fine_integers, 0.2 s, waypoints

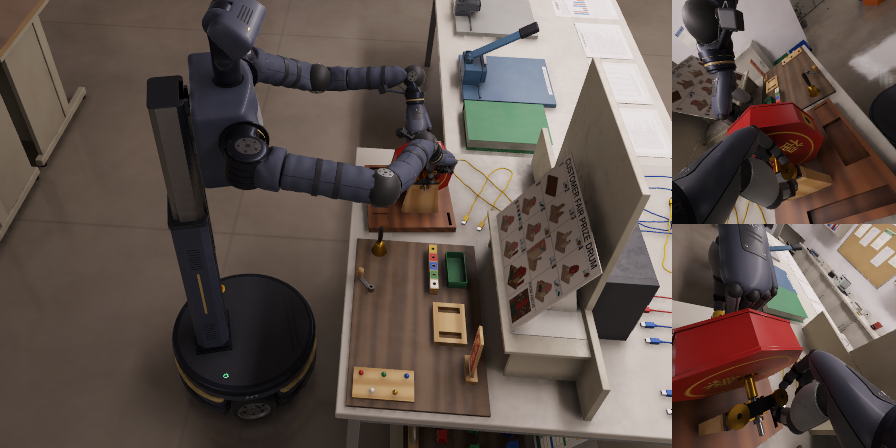R 648 -14 177, 0 0 -100, 83 56 0, 11, tips 10 27 124, 16 62 125, 7 44 64, -10 41 57, -22 41 52. L 610 142 176, 0 0 -100, 3 100 0, 12, tips 15 -27 124, 15 -65 126, 6 -45 64, -10 -41 58, -22 -41 52. Base. Camera 45 -1425 1535, 14 67 -73, 98 -18 2
64788,-1413,17654,14789,27665,-49,1083,1047,2732,12411,1580,6249,12505,696,4380,6423,-951,4115,5720,-2165,4057,5202,60996,14186,17568,463,31397,-18,1225,1510,-2745,12449,1502,-6479,12556,650,-4462,6385,-992,-4125,5755,-2177,-4123,5198,0,0,0

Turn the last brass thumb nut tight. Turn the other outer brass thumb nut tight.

64673,-1442,17633,11688,29110,-43,1525,1047,2332,12411,1480,6549,12505,694,4386,6440,-963,4124,5719,-2145,4033,5242,60989,14216,17540,-4590,31064,-14,1609,1510,-2445,12449,1502,-6879,12556,642,-4480,6417,-1045,-4104,5775,-2143,-4125,5187,1,2,4
